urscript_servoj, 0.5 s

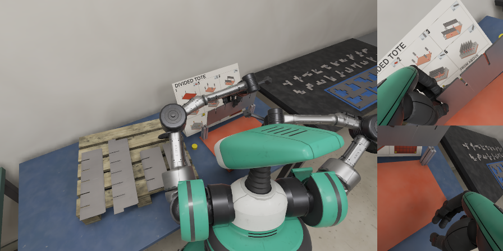R joints 148 53 -94 138 -85 106 -68, 403 -152 164, -5 2 -100, 84 -54 -6, 14, tips 15 32 124, 24 61 126, 6 61 126, -10 40 66, -21 39 60. L joints 137 10 -91 83 79 -95 87, 584 -53 215, 2 -2 -100, -96 -28 -2, 0, tips 15 -39 124, 21 -54 125, 4 -51 125, -13 -48 121, -27 -50 109. Torso joints 102. Base. Camera -154 232 858, 69 -6 -72, -10 -100 -1
servoj([2.5886, 0.9225, -1.6465, 2.4008, -1.4847, 1.8453, -1.1884]) # right
rq_move(218) # right
set_thumb([0.015, 0.032, 0.124]) # right
set_index([0.024, 0.061, 0.126]) # right
set_middle([0.006, 0.061, 0.126]) # right
set_ring([-0.010, 0.040, 0.066]) # right
set_little([-0.021, 0.039, 0.060]) # right
servoj([2.3927, 0.1675, -1.5833, 1.4407, 1.3715, -1.6608, 1.5154]) # left
rq_move(255) # left
set_thumb([0.015, -0.039, 0.124]) # left
set_index([0.021, -0.054, 0.125]) # left
set_middle([0.004, -0.051, 0.125]) # left
set_ring([-0.013, -0.048, 0.121]) # left
set_little([-0.027, -0.050, 0.109]) # left
set_torso([0.102])
set_base([0.000, 0.000, 0.0000])

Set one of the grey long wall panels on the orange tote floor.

servoj([2.5878, 0.9234, -1.6470, 2.4031, -1.4850, 1.8445, -1.1870]) # right
rq_move(219) # right
set_thumb([0.015, 0.033, 0.125]) # right
servoj([2.3138, 0.1260, -1.6572, 1.3454, 1.2925, -1.5166, 1.4687]) # left
set_thumb([0.013, -0.049, 0.121]) # left
set_index([0.021, -0.049, 0.123]) # left
set_middle([0.004, -0.048, 0.123]) # left
set_ring([-0.013, -0.047, 0.121]) # left
set_base([0.000, 0.000, -0.0005])
